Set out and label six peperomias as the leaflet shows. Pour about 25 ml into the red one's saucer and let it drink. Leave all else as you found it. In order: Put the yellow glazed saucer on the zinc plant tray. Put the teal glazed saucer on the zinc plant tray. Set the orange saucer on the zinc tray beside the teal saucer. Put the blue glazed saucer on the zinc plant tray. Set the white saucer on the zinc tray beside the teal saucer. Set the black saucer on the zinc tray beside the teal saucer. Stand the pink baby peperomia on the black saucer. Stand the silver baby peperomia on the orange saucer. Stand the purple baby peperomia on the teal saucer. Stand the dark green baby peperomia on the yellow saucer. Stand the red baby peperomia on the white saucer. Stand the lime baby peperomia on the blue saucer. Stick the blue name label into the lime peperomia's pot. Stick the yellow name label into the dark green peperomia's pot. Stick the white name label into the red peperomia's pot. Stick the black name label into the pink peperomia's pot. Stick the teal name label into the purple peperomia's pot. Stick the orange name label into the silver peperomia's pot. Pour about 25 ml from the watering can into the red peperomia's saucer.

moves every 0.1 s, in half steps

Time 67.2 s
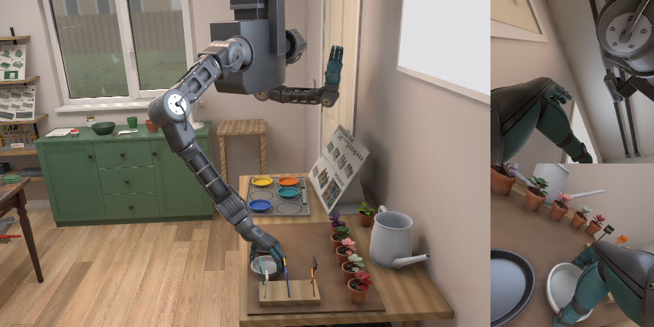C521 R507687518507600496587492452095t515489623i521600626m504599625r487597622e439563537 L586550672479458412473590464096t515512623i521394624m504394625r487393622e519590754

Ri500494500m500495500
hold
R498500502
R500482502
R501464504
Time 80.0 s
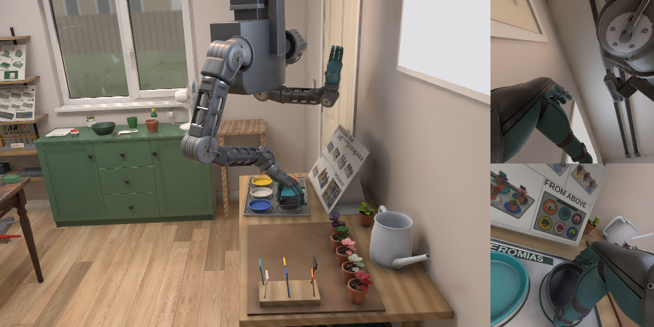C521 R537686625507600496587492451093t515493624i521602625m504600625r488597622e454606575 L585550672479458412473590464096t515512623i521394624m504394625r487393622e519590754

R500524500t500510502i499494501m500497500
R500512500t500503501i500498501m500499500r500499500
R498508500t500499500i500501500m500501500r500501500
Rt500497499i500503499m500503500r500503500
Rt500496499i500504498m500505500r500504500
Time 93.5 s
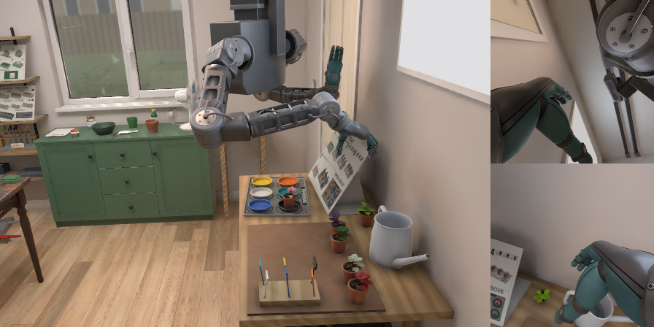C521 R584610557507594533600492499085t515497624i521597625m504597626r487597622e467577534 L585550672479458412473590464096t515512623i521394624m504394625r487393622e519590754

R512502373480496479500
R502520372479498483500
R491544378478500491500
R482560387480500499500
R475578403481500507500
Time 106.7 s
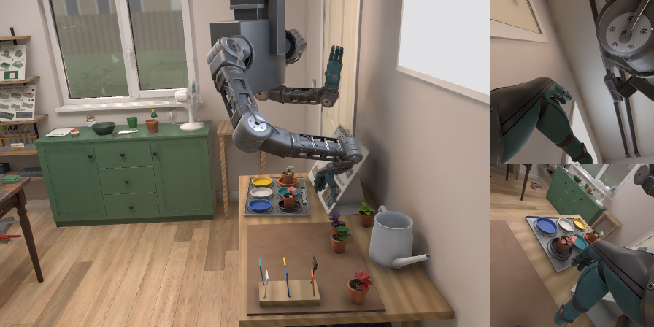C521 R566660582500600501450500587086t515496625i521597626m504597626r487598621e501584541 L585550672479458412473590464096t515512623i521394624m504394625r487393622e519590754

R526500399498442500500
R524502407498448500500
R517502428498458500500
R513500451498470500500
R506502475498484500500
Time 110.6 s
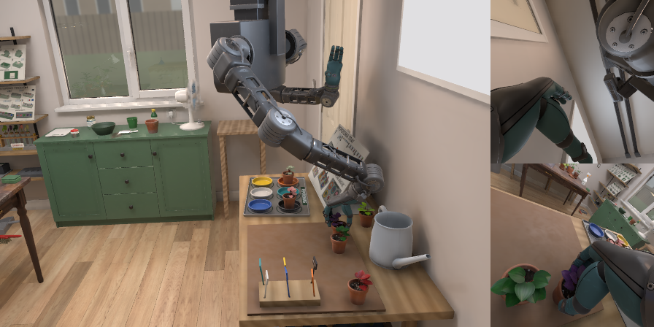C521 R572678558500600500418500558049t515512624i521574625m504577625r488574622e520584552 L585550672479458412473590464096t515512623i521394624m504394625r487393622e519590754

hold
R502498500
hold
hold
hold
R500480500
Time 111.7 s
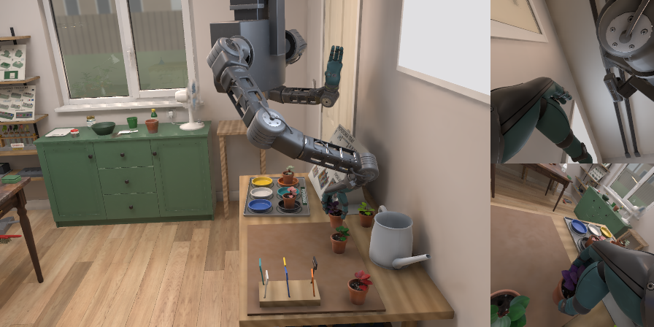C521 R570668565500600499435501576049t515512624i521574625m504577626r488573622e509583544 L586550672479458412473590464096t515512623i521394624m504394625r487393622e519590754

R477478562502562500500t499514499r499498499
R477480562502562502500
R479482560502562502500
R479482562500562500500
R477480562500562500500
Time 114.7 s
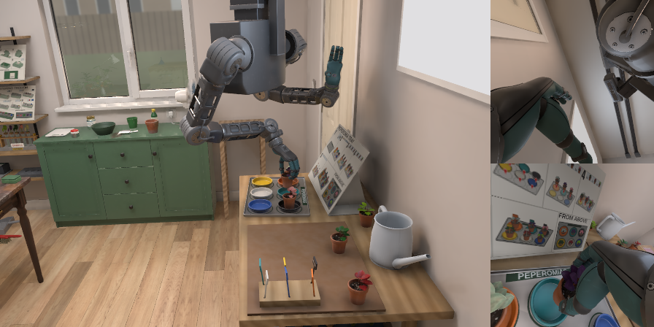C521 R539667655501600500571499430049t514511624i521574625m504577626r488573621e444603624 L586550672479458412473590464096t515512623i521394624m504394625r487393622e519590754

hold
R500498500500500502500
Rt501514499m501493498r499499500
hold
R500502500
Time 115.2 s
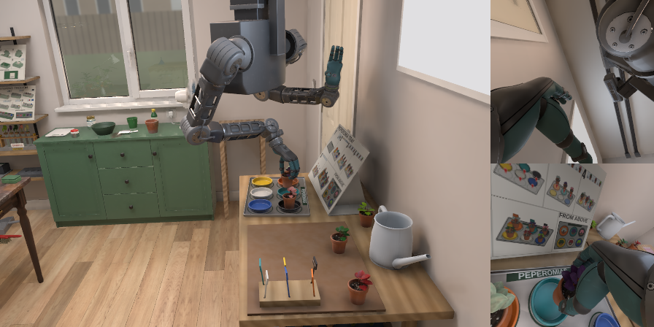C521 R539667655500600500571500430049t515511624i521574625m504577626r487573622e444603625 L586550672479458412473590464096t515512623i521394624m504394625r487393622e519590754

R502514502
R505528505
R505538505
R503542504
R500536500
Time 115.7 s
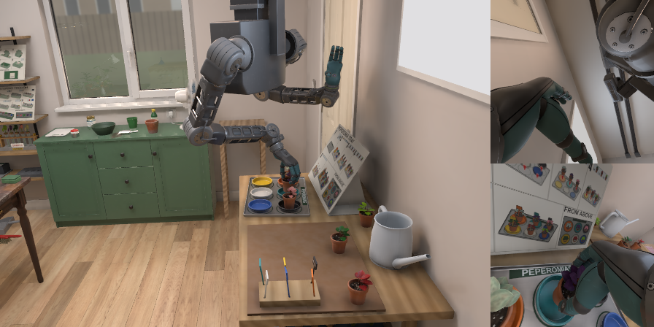C521 R540674656500600500571500430049t515511624i521574625m504577626r487573622e447604625 L586550672479458412473590464096t515512623i521394624m504394625r487393622e519590754

R500524500t500511499i500496499m500495499
R500510500t500504500i500499500m500498500
Rt500499500i500501500m500501500r500501500
Rt500497500i500503500m500503500r500504500
R500500500t500495500i500505500m500505500r500506500
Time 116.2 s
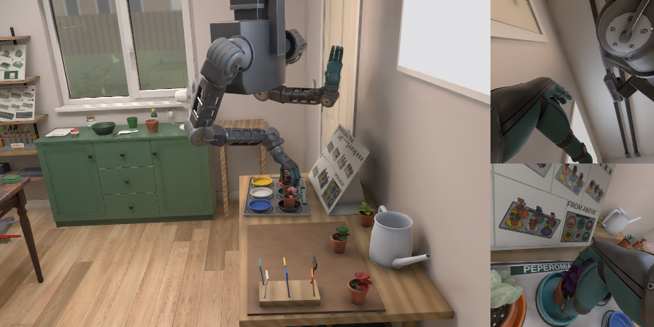C521 R540677656500600500571500430052t515509624i521575625m504578626r487575622e448605625 L585550672479458412473590464096t515512623i521394624m504394625r487393622e519590754

Rt500484499i500520500m500518499r500518501
Rt500488499i500519500r501518500
Rt500493500r501515500
Rm500504500
hold
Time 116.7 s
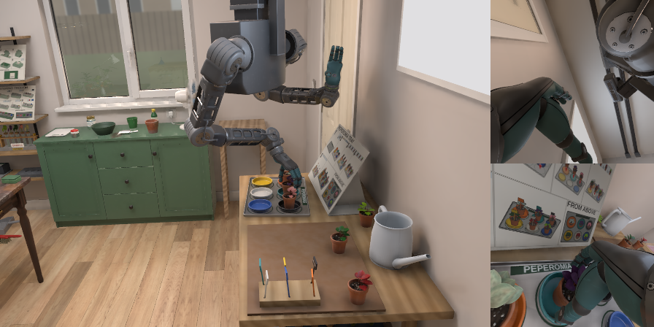C521 R540677656500600500571500430084t515497624i522595625m504596625r488595622e448605625 L586550672479458412473590464096t515512623i521394624m504394625r487393622e519590754

hold
hold
R500480500
R500458500t500499500i499501500m500501500r500502500
R500430498
R502416489i500501500e480492499
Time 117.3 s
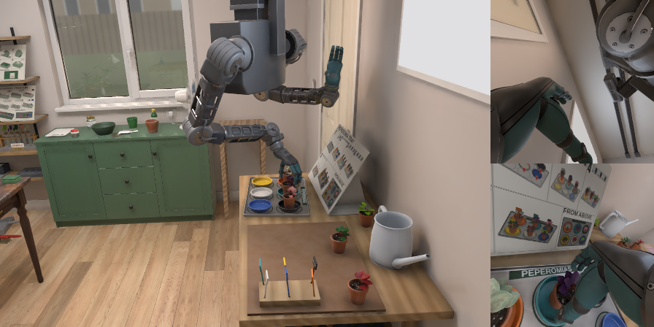C521 R540669655500600500571500430085t515497624i521596625m504597625r488597622e446603625 L586550672479458412473590464096t515512623i521394624m504394625r487393622e519590754

R511432456500498500500
R520462420500496500500
R528486394500494500500
R529496390500494498500
R529500388500494498500
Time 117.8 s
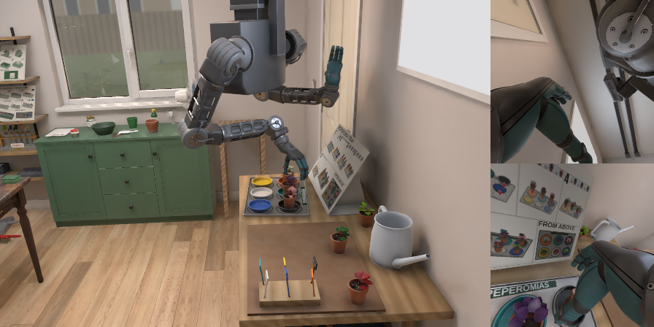C521 R545660636500600500573500432085t515496624i521597625m504597625r488597622e443605616 L586550672479458412473590464096t515512623i521394624m504394625r487393622e519590754

R527500388e506512434
R529498388498496500500
R531498388498494500500
R529498388500494500500
R527500390500494500500
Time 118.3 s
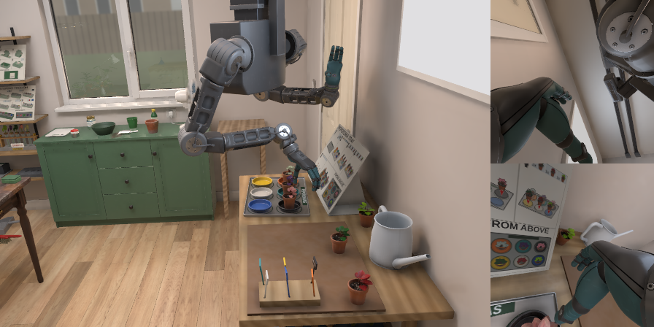C521 R552660608500600500577500436085t515496624i521597625m504597625r488597622e444607599 L585550672479458412473590464096t515512623i521394624m504394625r487393622e519590754

R527500390500494500500
R529498390500494500500e517498426
R529498388500496500500e519494426
R529498388500496498500e519492428
R529500388500494498500
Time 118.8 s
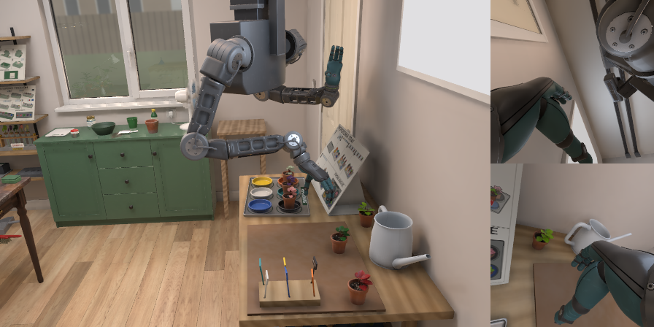C521 R559660580500600500580500439085t515496624i521597625m504597625r488597622e449606582 L586550672479458412473590464096t515512623i521394624m504394625r487393622e519590754

R529500388500494500500
R529498388498494500500
R527500390498494500500
R526500395
R525500403500496500500
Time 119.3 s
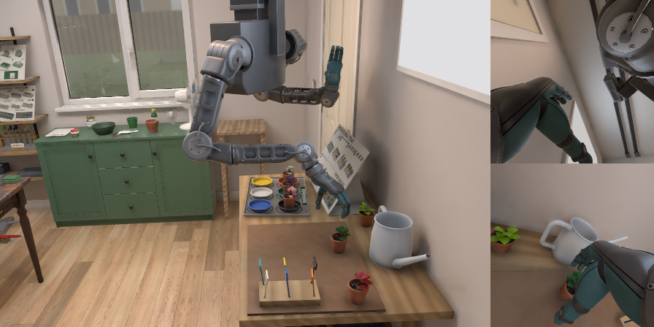C521 R566660552500600500583500444085t515496624i521597625m504597625r488597622e455603566 L585550672479458412473590464096t515512623i521394624m504394625r487393622e519590754

R519498426
R512500449500496498500
R506500477
R503500491500500500500
hold
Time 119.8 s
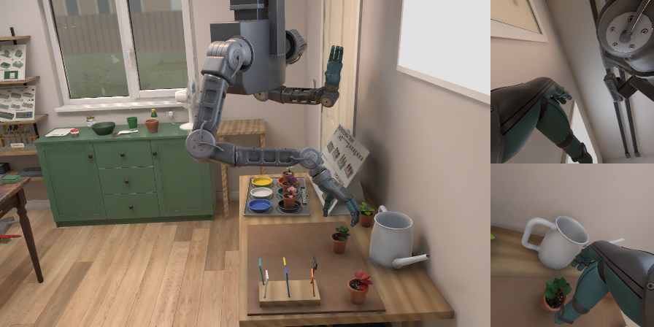C521 R569660540500600500584500446085t515496624i521597625m504597625r488597622e458601560 L586550672479458412473590464096t515512623i521394624m504394625r487393622e519590754

hold
hold
hold
R498502502
hold
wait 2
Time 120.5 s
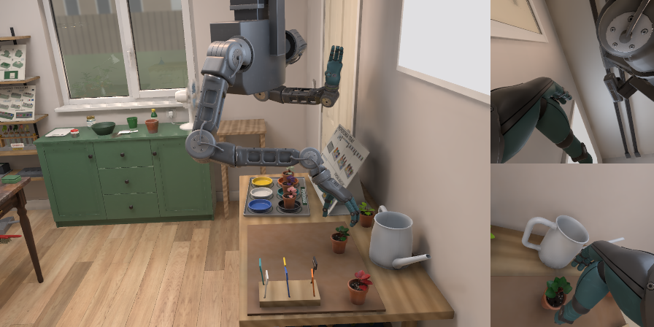C521 R569660540500600500584500445085t515496624i521597625m504597625r488597622e458601561 L586550672479458412473590464096t515512623i521394624m504394625r487393622e519590754

R502520500
R504542501
R504564501
R504570499
R500564500
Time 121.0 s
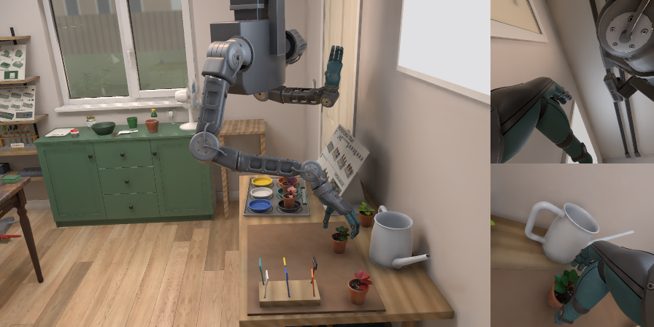C521 R570673540500600500584500445085t515496624i521597625m504597625r488597622e461603564 L585550672479458412473590464096t515512623i521394624m504394625r487393622e519590754

R500548500
R500528500
hold
hold
Rt500506500i500493500m500494500r500496500
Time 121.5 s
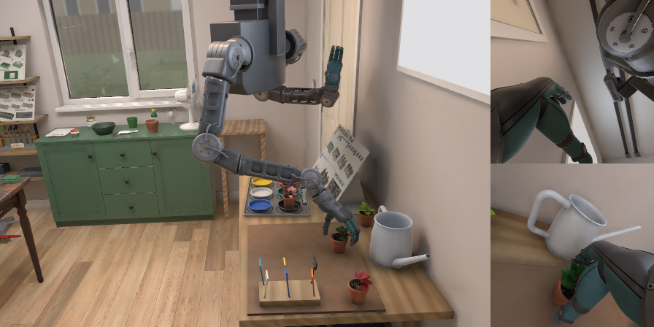C521 R570678541500600500584500445085t515496624i521596625m504597625r488597622e462605566 L585550672479458412473590464096t515512623i521394624m504394625r487393622e519590754

Rt500512500i500487500m500488500r500490500
Ri500487500m500488500r500489500
Rt500511500i500487500m500488500r500489500
Rt500511500i500488500m500488500r500489500
Rt500510500i500495500m500489500r500488500
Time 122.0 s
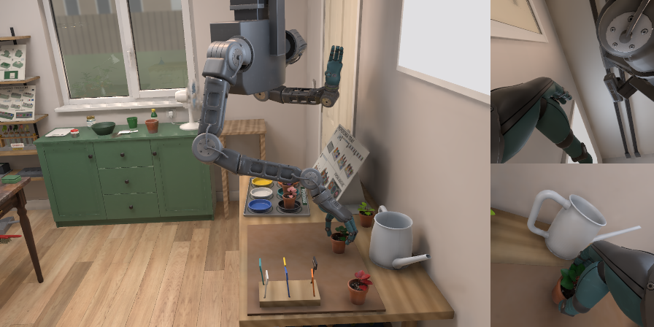C521 R570678541500600500584500445051t515512625i521578625m504579626r488581622e462605566 L586550672479458412473590464096t515512623i521394624m504394625r487393622e519590754

Rt500504500i500501500m500495500r500495500
Rt500503500i500499500m500500499r500495499
Rt500508499i500495499m500499499
Rt500512499i499492499m500497499
Rr500499500
Rt500514498i499492499m501494499
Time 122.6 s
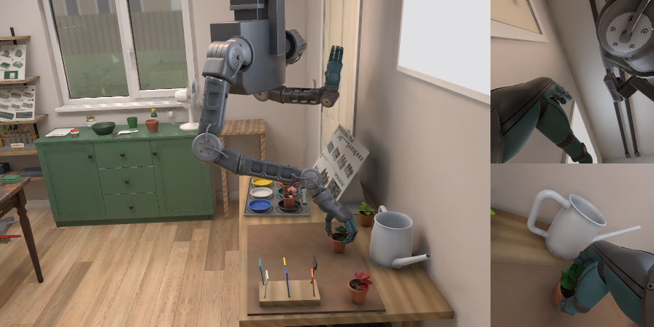C521 R570678541500600500584500445050t515513625i521577625m504579625r488576622e462605566 L586550672479458412473590464096t515512623i521394624m504394625r487393622e519590754

hold
hold
R500480500r500498500e494492489
R497460507
R489450530
R476454565500502500500
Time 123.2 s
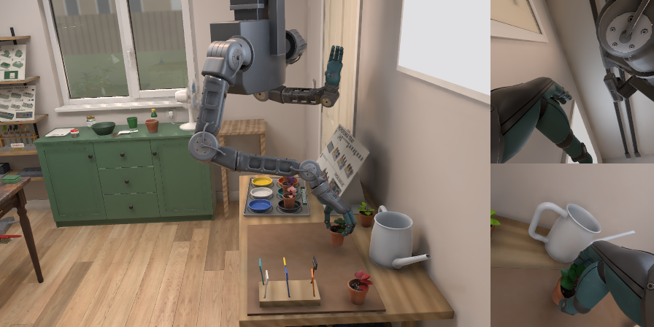C521 R568670544500600500584500445050t515513624i521577625m504579625r488575622e460603564 L586550672479458412473590464096t515512623i521394624m504394625r487393622e519590754

R464460591
R461466599500504500500
R460472604
R460472606500504500500
R460472604e461500549
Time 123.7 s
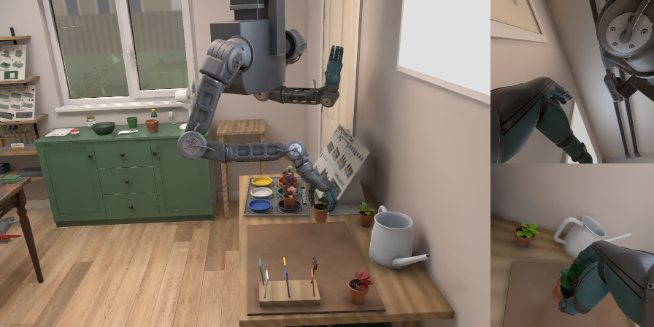C521 R558662570501600499582499443050t515513624i521577625m504579625r488575622e448604576 L585550672479458412473590464096t515512623i521394624m504394625r487393622e519590754

R460472604500504502500e465498548
R460472604
R460472604502504500500
R460472604
R460472604500502500500
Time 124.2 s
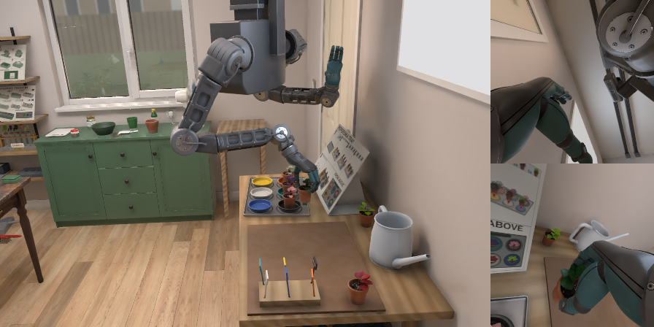C521 R548654596501600500580499440050t515513624i521577625m504579625r488575622e439603590 L585550672479458412473590464096t515512623i521394624m504394625r487393622e519590754

R462472605500502502500
R460474604500504502500e475488559
R460480604e476486554
R458488606500504500500e476484554
R458498608
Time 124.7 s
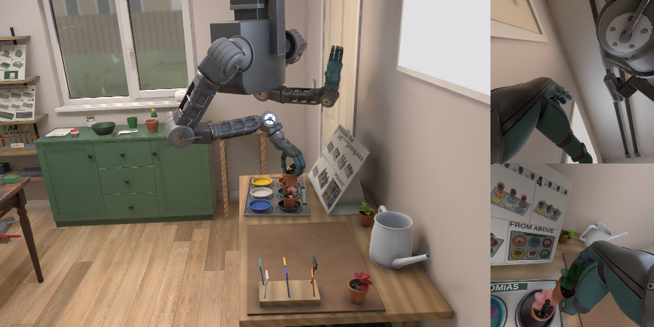C521 R538649623501600500578499438050t515513624i521577625m504579625r488575622e432600605 L585550672479458412473590464096t515512623i521394624m504394625r487393622e519590754

R458504606500504500500
R460516604
R460526604500504502500
R460534604
R460534604502504500500
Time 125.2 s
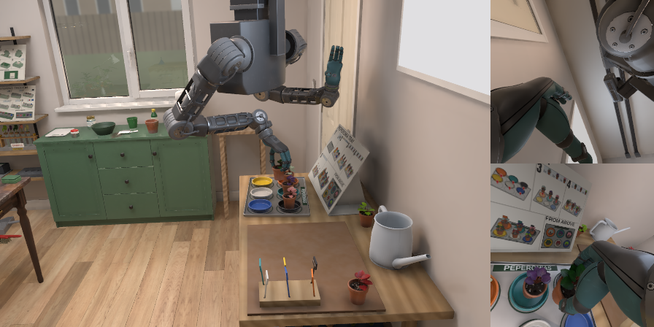C521 R527655649500600499576500436050t515513624i521577625m504579625r488575622e429595619 L586550672479458412473590464096t515512623i521394624m504394625r487393622e519590754

R459534602e508492537
R459532602502502500500e512494541
R461532601500502502500e517496546
R459532602500504502500
R461532597
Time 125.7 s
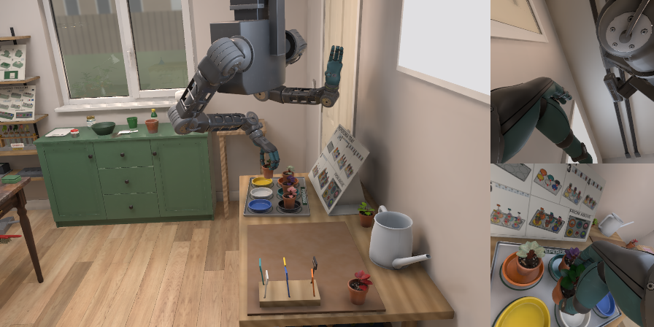C521 R517663675500600500574500433050t515513624i521577625m504579625r488575622e432593630 L586550672479458412473590464096t515512623i521394624m504394625r487393622e519590754

R463530589502502500500
R472522569502502500500
R481514548
R492506524
R497502509
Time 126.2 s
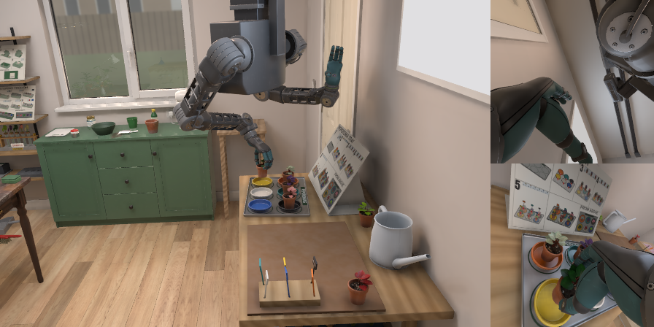C521 R512667689501600500574500432050t515513624i521577625m504579625r488575622e437592638 L585550672479458412473590464096t515512623i521394624m504394625r487393622e519590754

R500500500
hold
Rt499513498i501492499m500494499
hold
hold
R500500498
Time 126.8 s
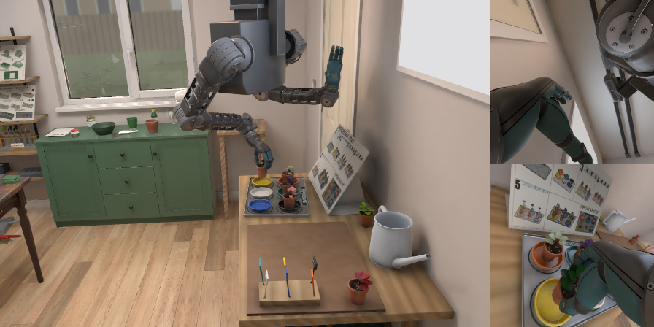C521 R512667688501600500574500433050t514512624i522576625m504578625r488575622e437592638 L586550672479458412473590464096t515512623i521394624m504394625r487393622e519590754

hold
hold
hold
R500512500
R498524498t501514498i499494499m500495499
R498536498498502500500
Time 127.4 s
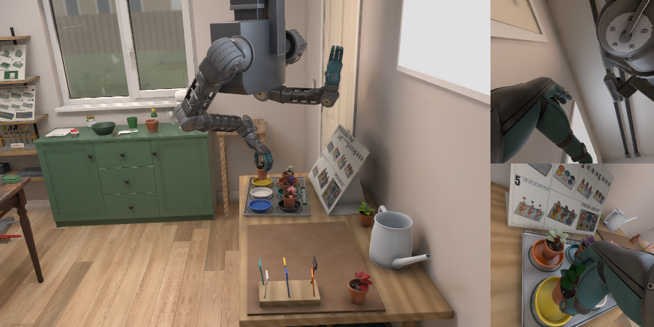C521 R512671688501600500574500432050t514513624i522576625m504578625r488575622e437593638 L586550672479458412473590464096t515512623i521394624m504394625r487393622e519590754

R500538500
R502532500500500500500
R500522500t501511499i500495499m500496499
Rt500503500i500498500m500499500r500499500
Rt500499500i500501500m500501500r500501500
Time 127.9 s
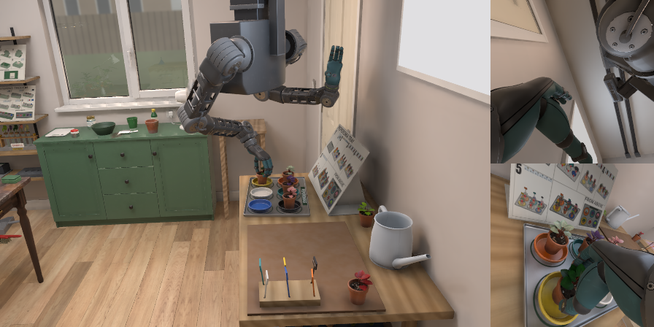C521 R512677688500600500574500432051t515512624i522577625m503579625r488575622e440595638 L585550672479458412473590464096t515512623i521394624m504394625r487393622e519590754

R502500500t500497500i500503500m500503500r500504500
R500500500t500495500i500505500m500505500r500506500
Rt500484500i500518500m500516500r500518500
Rt500487500r500518500
Rt500492500i499512500
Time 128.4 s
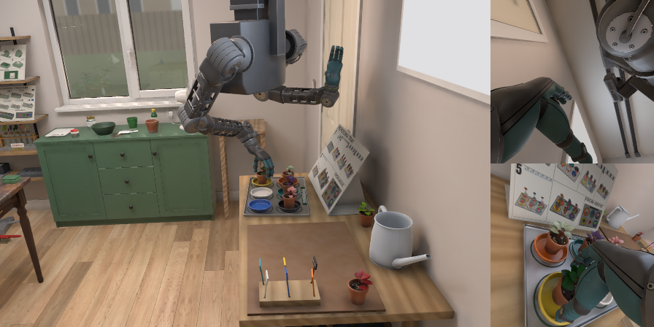C521 R512677688500600500574500432081t514498624i522594625m503594625r487594622e441595638 L586550672479458412473590464096t515512623i521394624m504394625r487393622e519590754

Rm501503500
hold
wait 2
R500480500
R500456500t501499500i500501500m500501500r500501500
R500426498
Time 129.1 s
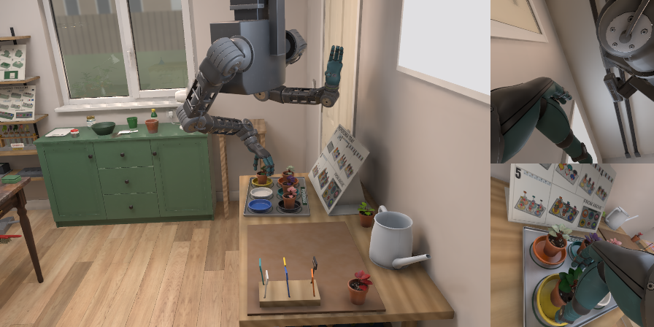C521 R512673688500600500574500432083t515497624i521596625m504596626r487596622e439594638 L586550672479458412473590464096t515512623i521394624m504394625r487393622e519590754

R504414487i500501500
R515434451m500501500
R523468413
R529490390498498500500
R531496386
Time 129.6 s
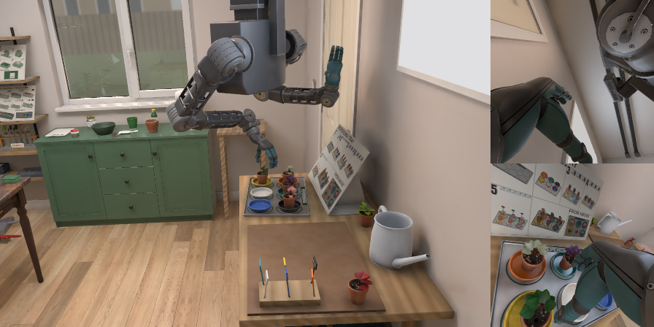C521 R516660673500600500574500433085t515497624i521597625m504597626r487597622e430592630 L586550672479458412473590464096t515512623i521394624m504394625r487393622e519590754

R533500387500498500500
R533500386500498498500
R531500386e492514434
R531500388e496514434
R531500388
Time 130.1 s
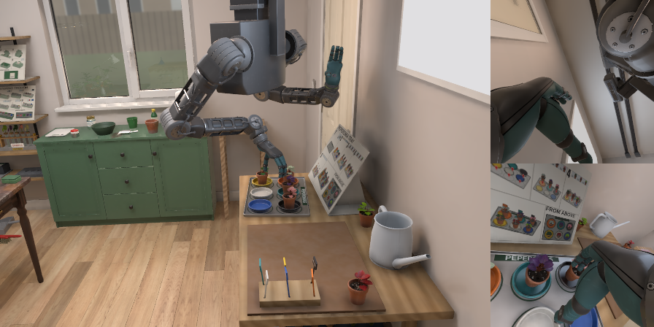C521 R524660645500600500575500434085t515497624i521597625m504597626r487597622e427595614 L585550672479458412473590464096t515512623i521394624m504394625r487393622e519590754

R531498388500498500500
R531498388
R531498386
R531500388498498500500
R531500386e513506427
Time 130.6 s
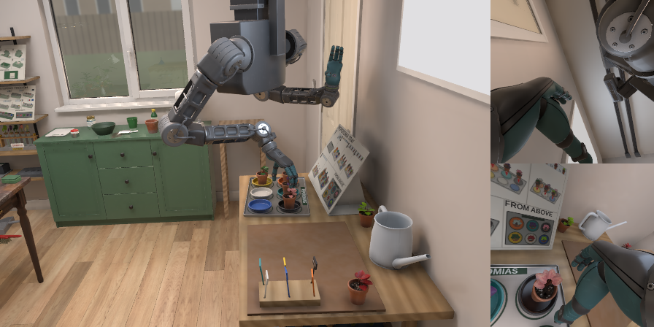C521 R531660616500600500576500435085t515497624i521597625m504597626r487597622e428596599 L585550672479458412473590464096t515512623i521394624m504394625r487393622e519590754

R531498388
R531498386500498500500
R531500388
R533500387500498498500
R531500388e521492430
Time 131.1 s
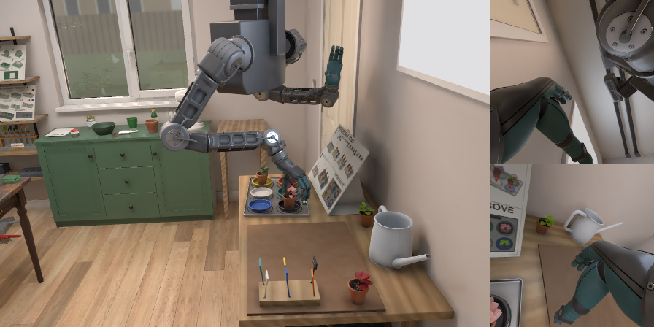C521 R539660587500600500577500436085t515497624i521597625m504597626r487597622e432596581 L586550672479458412473590464096t515512623i521394624m504394625r487393622e519590754

R529498388
R531498386500498500500
R531498388
R531500386
R531500388
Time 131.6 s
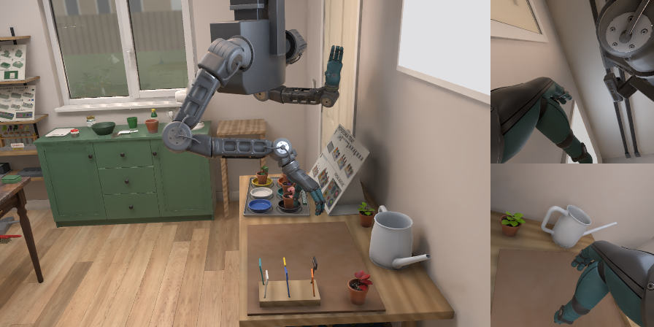C521 R547660558500600500578500437085t515497624i521597625m504597626r487597622e438593565 L585550672479458412473590464096t515512623i521394624m504394625r487393622e519590754

R531500388500498500500
R531498388e532482446
R531498386e534482448
R531498388498498498500e538484456
R529500388
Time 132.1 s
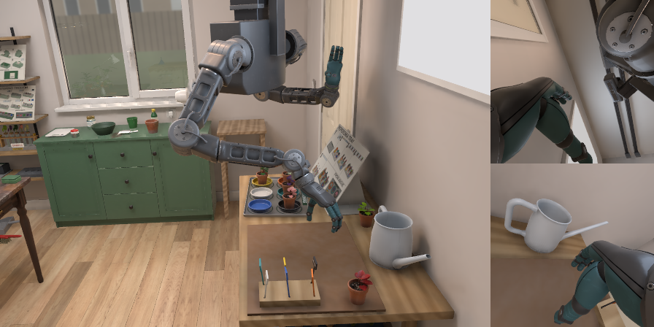C521 R555660530500600500579500438085t515497624i521597625m504597626r487597622e447589552 L586550672479458412473590464096t515512623i521394624m504394625r487393622e519590754

R529500388
R531500388500500500500
R531500388500498500500
R531500388
R529498388
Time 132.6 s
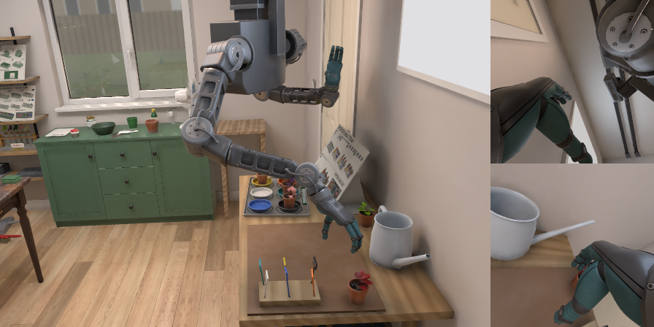C521 R562660501500600500580500439085t515497624i521597625m504597626r487597622e460587543 L585550672479458412473590464096t515512623i521394624m504394625r487393622e519590754

R530498394
R527500403500498500500
R520500424
R514500447
R506502475
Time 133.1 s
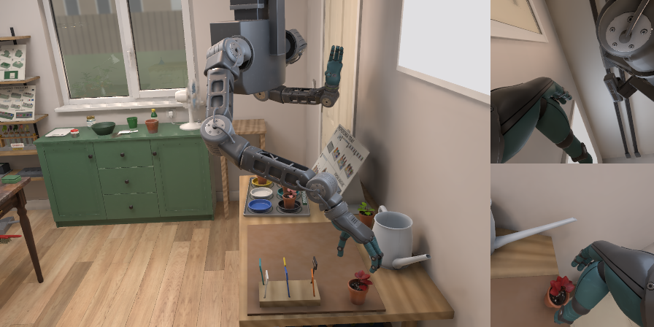C521 R568660479500600501580500440085t515497624i521597625m504597626r487597622e475585539 L586550672479458412473589464096t515512623i521394624m504394625r487393622e518590754

hold
hold
hold
R502520500
R504542499
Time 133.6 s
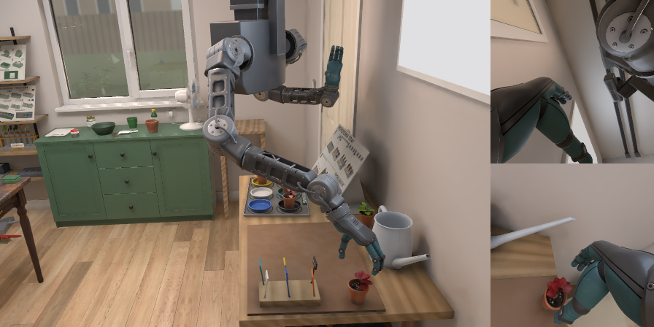C521 R569661478500600500580500440085t515497624i521597625m504597626r487597622e477586539 L585550672479458412473590464096t515512623i521394624m504394625r487393622e519590754

R504564501
R504570499
R500566500
R500552500
R500528500
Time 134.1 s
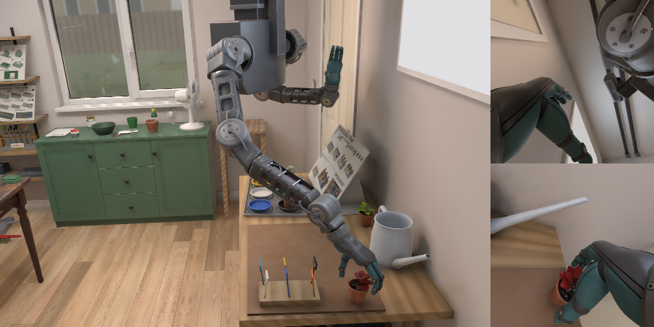C521 R569676478500600500580500440085t515497624i521597625m504597626r487597622e486589543 L585550672479458412473590464096t515512623i521394624m504394625r487393622e519590754

R500510500
hold
Rt500507500i500494500m500495500r500495500
Rt500513500i500488500m500489500r500489500
Ri500488500m500489500r500489500
Rt500512500i500489500m500488500r500489500
